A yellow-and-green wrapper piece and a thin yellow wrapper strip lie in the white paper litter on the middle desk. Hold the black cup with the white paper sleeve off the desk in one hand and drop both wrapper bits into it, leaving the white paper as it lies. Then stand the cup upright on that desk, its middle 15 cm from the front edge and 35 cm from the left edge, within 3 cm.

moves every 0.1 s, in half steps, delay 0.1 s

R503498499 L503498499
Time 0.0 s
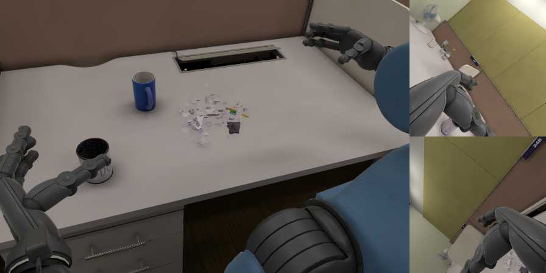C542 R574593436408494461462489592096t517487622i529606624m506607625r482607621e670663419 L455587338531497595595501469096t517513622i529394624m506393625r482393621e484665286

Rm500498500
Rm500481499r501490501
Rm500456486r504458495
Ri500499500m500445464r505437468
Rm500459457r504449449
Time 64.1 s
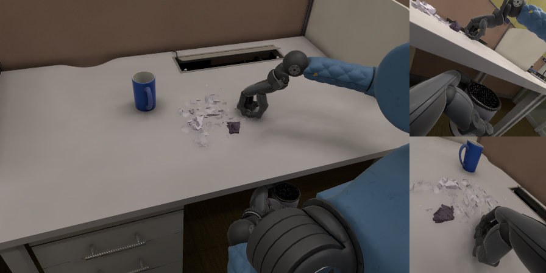C542 R544673468498597476419513558000t517541608i524551609m506544575r487540566e639626442 L566697407588538529532500405069t517499624i527411626m506416625r484416621e528686292

R504504495m500500497r500500497
R508502486m500500497r500500497
R513502477m500500497r500500497
R513502471m500500497r500500497
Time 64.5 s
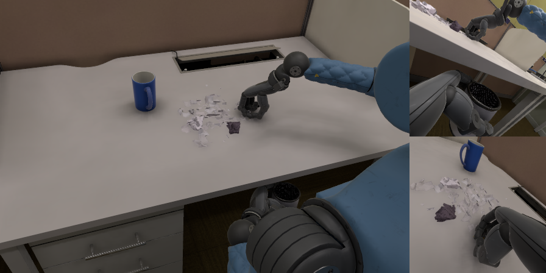C542 R545674467499597476419513558000t516542607i524550608m506544571r487540562e640626442 L566697407588538529532500405069t517499624i527411626m506416625r484416621e528686292

R514502474m500500497r500500497
R510502483m500500497
Rm500500497r500501497
Rm500500497
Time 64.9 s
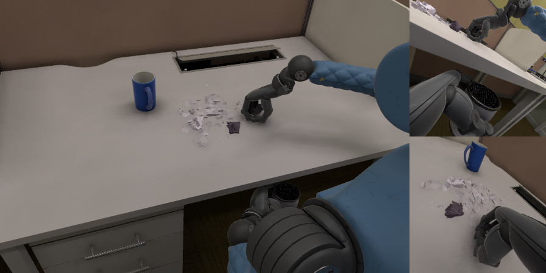C542 R547674463498597476419513558000t516542607i524550608m506544567r487540559e644626442 L566697407588538529532500405069t517499624i527411626m506416625r484416621e528686292

R502502496
Rm500501498r500501499
R502496496i500494497
R502490496r500501499
R501482498
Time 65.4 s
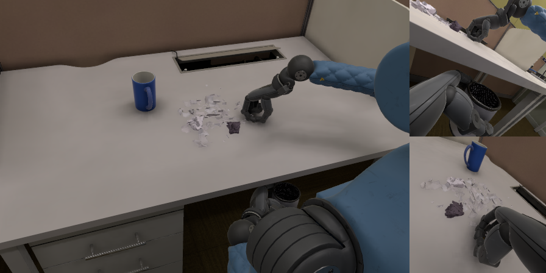C542 R547674463499597476419513558000t516542607i524550608m506545564r487542557e644626442 L566697407588538529532500405069t517499624i527411626m506416625r484416621e528686292

R503478499r500501500
R506478501
R513478501
R518472504t503505498i500496497
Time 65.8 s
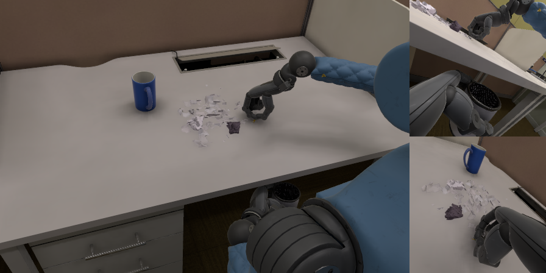C542 R548670463499597476419513558000t516542607i524550608m506545563r486543556e644625442 L566697407588538529532500405069t517499624i527411626m506416625r484416621e528686292

R522468506m500500501
R518470504t502503499i500497499m500500499
R513478501t501501499i500498499m500499502r500499502
R506488501i500499499m500499503r500499503
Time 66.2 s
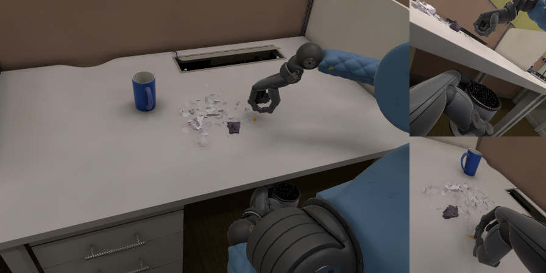C542 R552664464499597476419513558000t516541607i524550609m506545564r486543556e648622443 L566697407588538529532500405069t517499624i527411626m506416625r484416621e528686292

Rm500499504r500499503
Rm500500503r500499502
Rr500499502
Rm500500501
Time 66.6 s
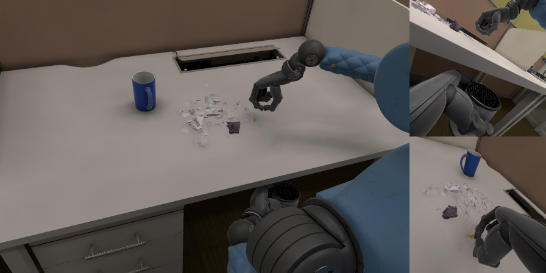C542 R552663464499597476419513558000t516541607i524551609m506544568r487542560e648621443 L566697407588538529532500405069t517499624i527411626m506416625r484416621e528686292

R501500498503506499500
R498502499503512497500
R496504500505520498500
R494506499508526497500t501501499
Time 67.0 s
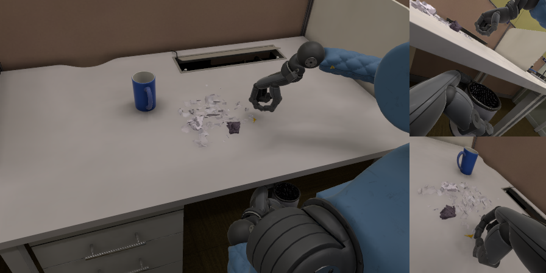C542 R552664465499597478423513563000t516541607i524551609m506544568r487541561e648621443 L566697407588538529532500405069t517499624i527411626m506416625r484416621e528686292

R494506499511532496500
R494508499511534494500i500499499
R492508498511534494500
R491510500511534496500
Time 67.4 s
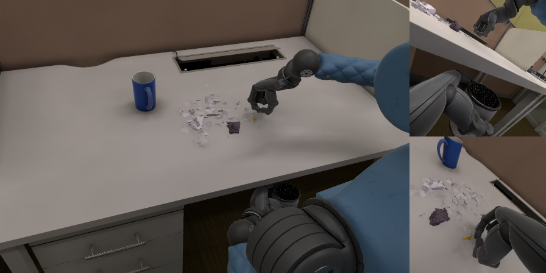C542 R550666465497599486441510580000t516540607i524551608m506544568r487541561e645621443 L566697407588538529532500405069t517499624i527411626m506416625r484416621e528686292

R491508500511534496500
R494510499511534494500
R493508501511534494500
R493510501511530496500
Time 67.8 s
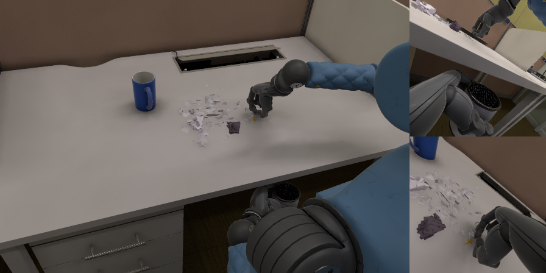C542 R549669466499600495465504594000t516540607i524551608m506544568r487541561e638621442 L566697407588538529532500405069t517499624i527411626m506416625r484416621e528686292

R494512499508524497500e468516492
R497516497505516498500
R499518497503508499500
R500516500
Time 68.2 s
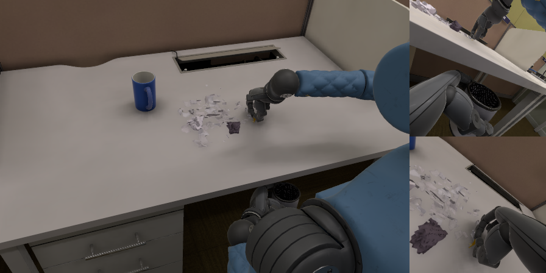C542 R547672466500600500480500598000t516540607i524551608m506544568r487541561e632623441 L566697407588538529532500405069t517499624i527411626m506416625r484416621e528686292

R501510498
Rt501503499i500497499m500500501
Rt500498500i500502500m500500503r500500502
Rt500491502i501510501m500500505r500499504
Rt500487502i501515501m500500505r500499505
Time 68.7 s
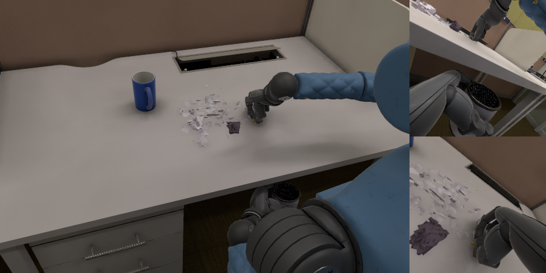C542 R547674467500600500481500598000t516540606i524551608m506544569r487541561e631624441 L566697407588538529532500405069t517499624i527411626m506416625r484416621e528686292

Rt500486502i501514501m500500504
Rt501488501i501510501r500500502
Rt501491501
Rt501493502
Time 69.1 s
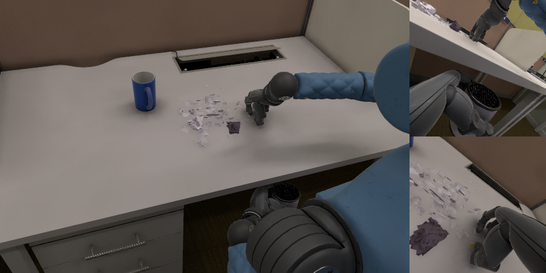C542 R547674467500600500481500598009t517529606i526565608m506544575r487540566e631624441 L566697407588538529532500405069t517499624i527411626m506416625r484416621e528686292

Rt500495502i500503502
Ri500502502
Rt500500501i500499500m500500499
Rt500505499i500495498m500500497r500500497
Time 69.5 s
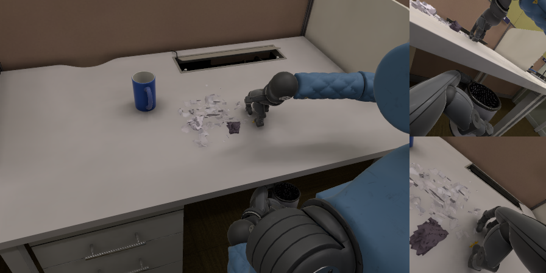C542 R547674467500600500481500598015t518525607i526567608m506544575r487540567e631624441 L566697407588538529532500405069t517499624i527411626m506416625r484416621e528686292

Rt500509498i499492497
Rt500508498i499492497m500500497r500500497
R503498499t500506499m500500497r500500497
R503490499t499495503i500505503m500500503r500500503
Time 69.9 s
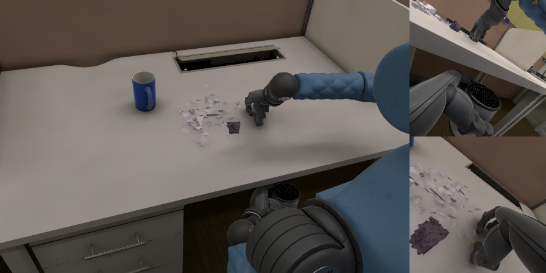C542 R547674467500600500481500598003t518532605i525560606m506544572r487540564e631624441 L566697407588538529532500405069t517499624i527411626m506416625r484416621e528686292

R503478499t499492504
R507468499500496500500t499494502
R513464501500490500500 Lt501489501r499501500
R519464507500486500500 Lr499501500
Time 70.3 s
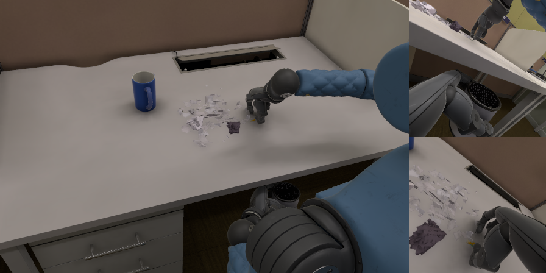C542 R548671467500600500480500598010t517527608i526564609m506544575r487540566e632623441 L566697407588538529532500405069t517499624i527411626m506416625r484416621e528686292

R522468506500484500500
R518474504500488500500
R513480501500492500500
R506490501500494500500
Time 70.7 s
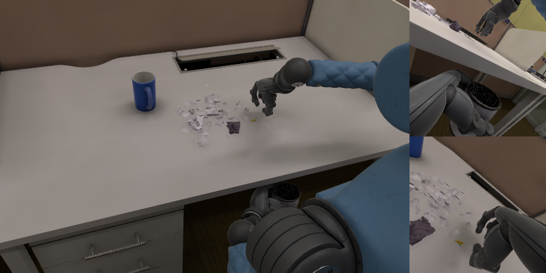C542 R552664468500600500470500595011t517527608i526565609m506544575r487540567e639619443 L566697407588538529532500405069t518499624i527411626m506416625r484416621e528686292

hold
R501498498
hold
R499498497500502500500t501503500i500497500
R500500496500506500500t500505500i499496500
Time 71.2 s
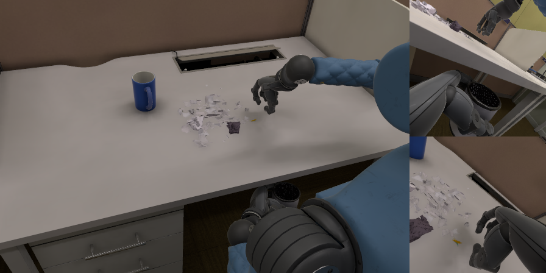C542 R553663468500600500467500594011t517527608i526565609m506544575r487540567e640619443 L566697407588538529532500405069t518499624i527411626m506416625r484416621e528686292

R498502495500512500500 Lt499489501r499501500
R495506491500520500500t500501500i500500501
R492510488500526500500t501500499i500498499m500500499r500500499
R491512487500532500500t500499500i500499500m500500501r500500501
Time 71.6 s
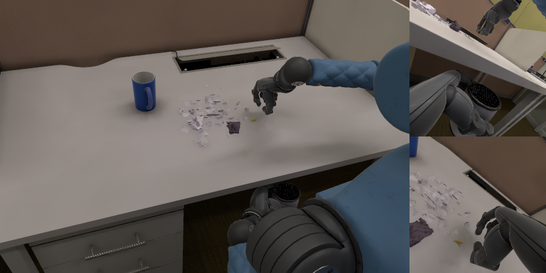C542 R552664467500600500476500597005t517531608i525561609m506544575r487540567e637619443 L566697407588538529532500405069t517499624i527411626m506416625r484416621e528686292

R491514487500534500500t500499500m500500501r500500501
R491512487500532500500t500502499i500497499m500500499r500500499
R492512488500528500500t500501500i500499500m500500499r500500499
R495516491500520500500t500504499i500497499m500500498r500500498e473498492
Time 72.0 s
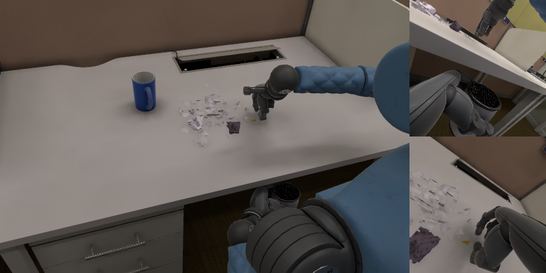C542 R550668465500600499500501600004t517531607i525560609m506544575r487540567e629621441 L566697407588538529532500405069t517499624i527411626m506416625r484416621e528686292

R498522495500512500500t500501501i500502501m500500501r500500501e483496494
R499520497m500500501r500500501
R501520498
hold
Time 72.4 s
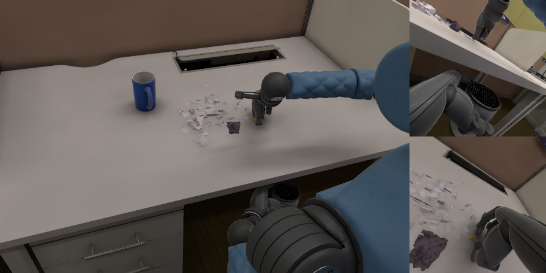C542 R549672464500600499511501599002t517533607i525560609m506544575r487540567e625621439 L566697407588538529532500405069t517499624i527411626m506416625r484416621e528686292

hold
Rt500503500i500497500
Rt500504500i500495500
Rt500504500
Rt500503500i500496500
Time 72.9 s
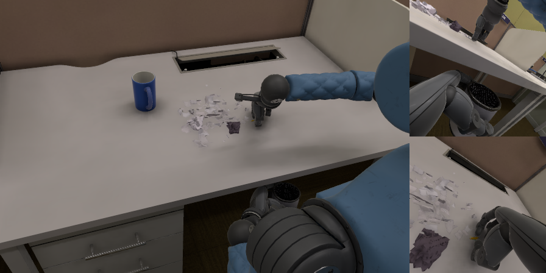C542 R548674464500600500511500599000t518535607i525557609m506544575r487540567e625622439 L566697407588538529532500405069t517499624i527411626m506416625r484416621e528686292

Rt500502501i500496501
Rt500503501i500496501
Ri500496500
Rt500504500i500495499
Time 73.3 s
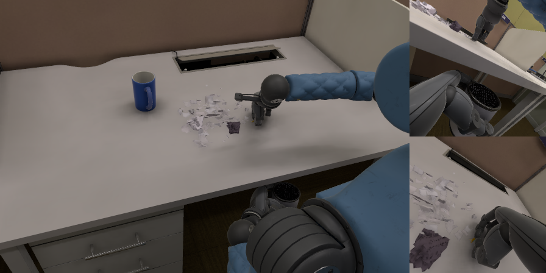C542 R548673464500600500511500599000t518539607i524552609m506544575r487540567e625622439 L566697407588538529532500405069t517499624i527411626m506416625r484416621e528686292

hold
Rt500504500i500499500
Ri500501500
Rt500504500
Rt500505500
hold
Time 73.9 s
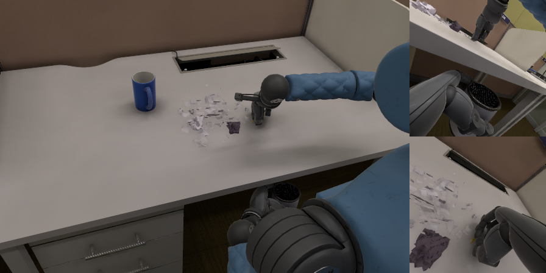C542 R548673464500600500511500599000t517542608i524552609m506544575r487540567e625622439 L566697407588538529532500405069t517499624i527411626m506416625r484416621e528686292

Rt501501499i500497499
Rt502503497i500494497m500500498r500500498
R503504499t502506496i499492495m500500497r500500497
Rm500500497
R504502495m500500497r500500497
R507502490501496498500i500494497m500500497r500500497
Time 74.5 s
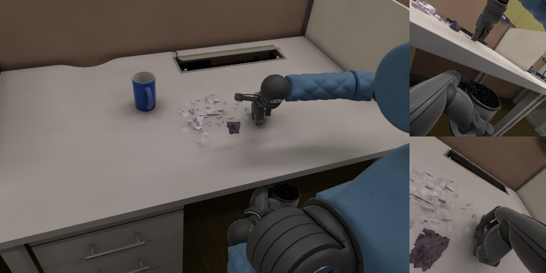C542 R548674464500600500511500599000t516543607i524550608m506544572r487540564e625622439 L566697407588538529532500405069t517499624i527411626m506416625r484416621e528686292

R510500483501492498500m500500497r500500497
R510500478498488499500m500500497r500500497
R511502476498486499500m500500497r500500497
R512502475500486500500m500500497
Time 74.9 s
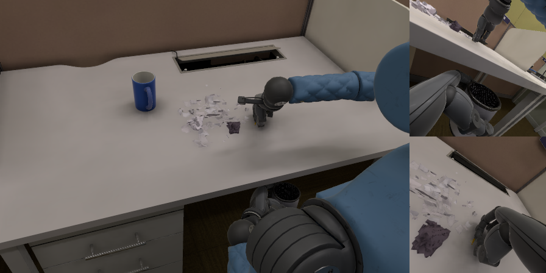C542 R550674461500600500506500600000t516543607i524550608m506544569r487540561e627622440 L566697407588538529532500405069t517499624i527411626m506416625r484416621e528686292

R513502475500486500500m500500497r500501498
R513502477498488499500m500500497
R509500480498490499500m500501498r500501499
Rr500501499
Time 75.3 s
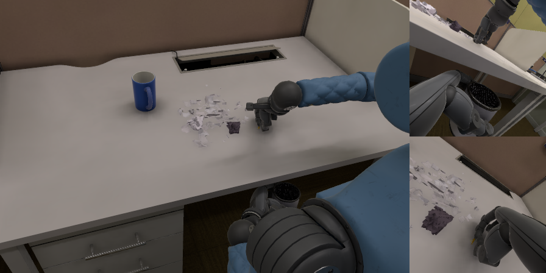C542 R552674457500600500496500600000t516543607i524550608m506544565r487541558e631622441 L566697407588538529532500405069t517499624i527411626m506416625r484416621e528686292

R502502495r500501499
Rr500501499
hold
R502500495
R505500489497494501500
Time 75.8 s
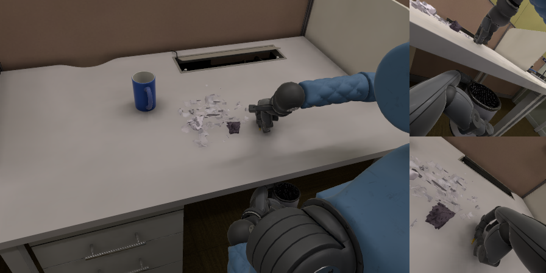C542 R552674455500600500494500600000t516543607i524550608m506545564r486543556e632622441 L566697407588538529532500405069t517499624i527411626m506416625r484416621e528686292

R507500481497488503500
R508500473495480502500
R510500465492476503500
R510502463491474505500
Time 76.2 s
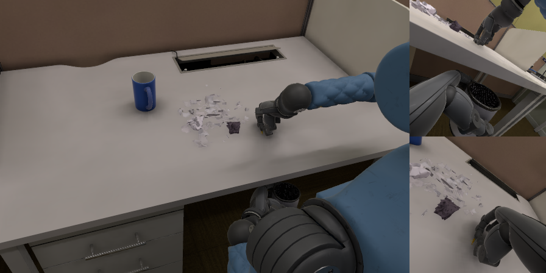C542 R553674451498600497483503599000t516543607i524550608m506545564r486543556e635622442 L566697407588538529532500405069t517499624i527411626m506416625r484416621e528686292

R511502461491474505500
R511500461491474505500
R511500461491474505500
R511502461491474505500
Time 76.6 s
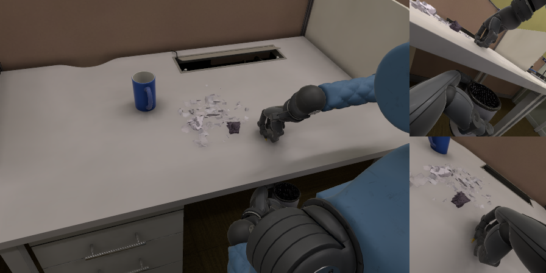C542 R555673443495599490465508593000t515543607i524550608m506545564r486543556e642623443 L566697407588538529532500405069t517499624i527411626m506416625r484416621e528686292

R512502459491474505500
R511502461491474505500
R509502462491474505500
R509502460491474505500
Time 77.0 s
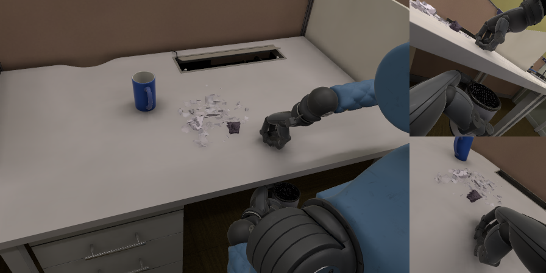C542 R557674435494598483447511584000t515543607i524550608m506545564r486543556e649624443 L566697407588538529532500405069t517499624i527411626m506416625r484416621e528686292

R512502459494474504500
R517502448494476504500
R519502438494482504500
R520502437496490500500
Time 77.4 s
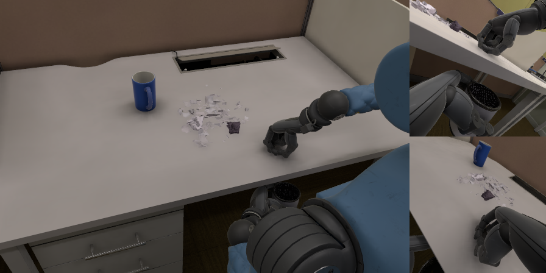C542 R560674425494597477433513573000t515543607i524550608m506545564r486543556e654625442 L566697407588538529532500405069t517499624i527411626m506416625r484416621e528686292

R520500443t503505498
R516500450
R515500458500500500500
R512500464
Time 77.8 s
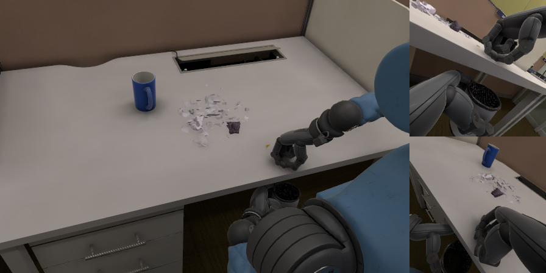C542 R563674414495597476431514571000t515543607i524550608m506545564r486543556e655626442 L566697407588538529532500405069t517499624i527411626m506416625r484416621e528686292

R511500466r500500501
R511500467i500495497
R510500474t503504499i500496498m500500501
R507500484t502500500i500500499m500499503r500499503
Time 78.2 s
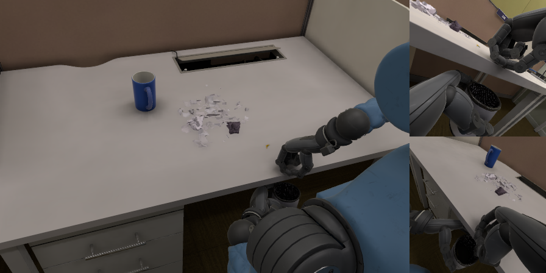C542 R565674408494597476431513571000t515543607i524550608m506545564r486543557e653628442 L566697407588538529532500405069t517499624i527411626m506416625r484416621e528686292

R503500493t502493500i501507500m500500506r500499505
Rt502489500i501510500m500498508r500499505
Ri501511501m500499508r500500506
Ri501509502m500500505r500499505
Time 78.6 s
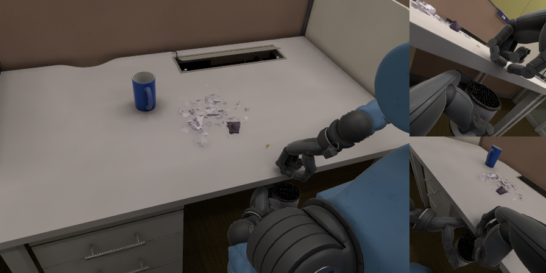C542 R566674406495597476431513571000t517535607i525556607m506543571r487541562e653628442 L566697407588538529532500405069t517499624i527411626m506416625r484416621e528686292

Ri501507502
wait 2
Ri500505502
R499496502
R500484500
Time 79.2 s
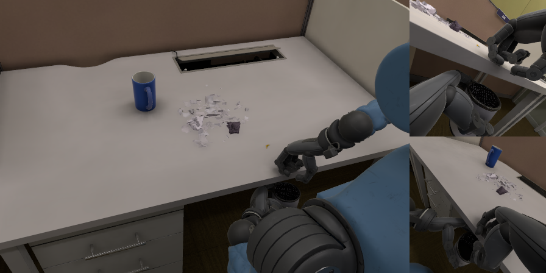C542 R566674406495597476431513571004t517532607i525561608m506544575r487540567e653628442 L567697407588538529532500405069t517499624i527411626m506416625r484416621e528686292

R497470501i500505502
R498462499i500501501
R501466498i500497499
R501480498i500496499
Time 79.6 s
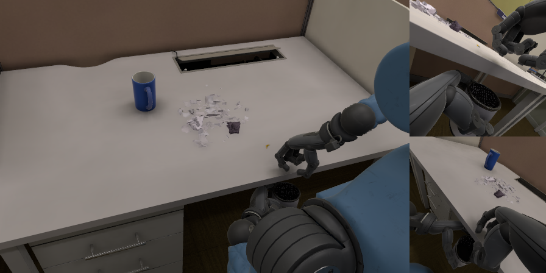C542 R566668406495597476431514571006t517532607i526565610m506544575r487540567e652625442 L566697407588538529532500405069t517499624i527411626m506416625r484416621e528686292

hold
hold
R499496502t500499500
R497496512500498500500i500499500
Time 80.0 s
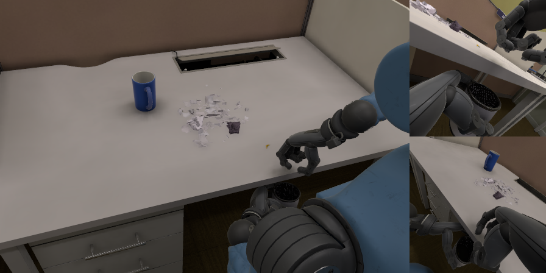C542 R566667406495597476431514571005t517532607i525562609m506544575r487540567e652624443 L566697407588538529532500405069t517499624i527411626m506416625r484416621e528686292

R492496527500496500500t501501500i500497499m500500499r500500499
R485496546500492500500t500500501i500499500m500500501r500499500
R480496563500490500500t500503499i500498499m500500499r500500499
R474496576500488500500t500501500i500501500m500500501r500500501
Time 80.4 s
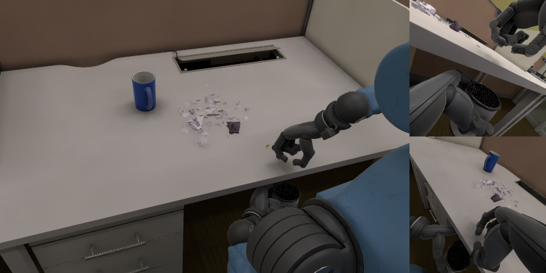C542 R563666415496597476428514568004t518531608i525560608m506544575r487540566e654622443 L566697407588538529532500405069t517499624i527411626m506416625r484416621e528686292

R472494584502486501500t500501500
R473492582501486503500i500501501
R476494571501490503500
R483496552502492501500
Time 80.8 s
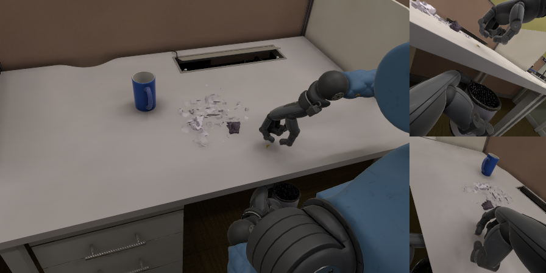C542 R557665433498597475421514560003t517533607i525560609m506544575r487540567e656620443 L566697407588538529532500405069t517499624i527411626m506416625r484416621e528686292

R489496533
R495496515500498500500
hold
hold
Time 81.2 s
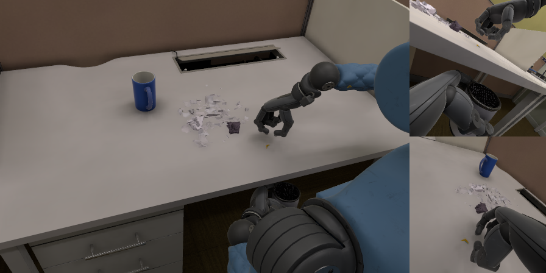C542 R555665439499597475419514557003t517533607i525560609m506544575r487540567e654620443 L566697407588538529532500405069t517499624i527411626m506416625r484416621e528686292

hold
R497508488t500501499i500499499
R492520479502500501500t500503499i500496499m500500498r500500498
R490528478t500501500i500499500m500500499r500500499
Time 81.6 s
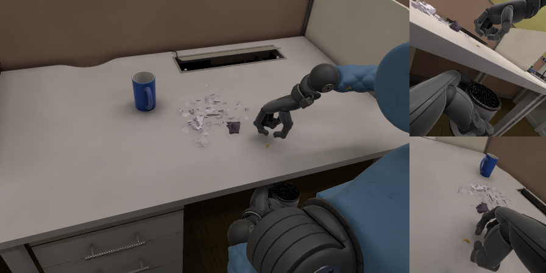C542 R555667438499597476419513557002t517533607i525560609m506544575r487540567e654620443 L567697407588538529532500405069t517499624i527411626m506416625r484416621e528686292

R494530484t500502499i500498499m500500499r500500499
R498526490t500500501i500500501m500500501r500500501
R500520496t500501500i500499500
R501510498t500503499i500497499m500500498r500500498
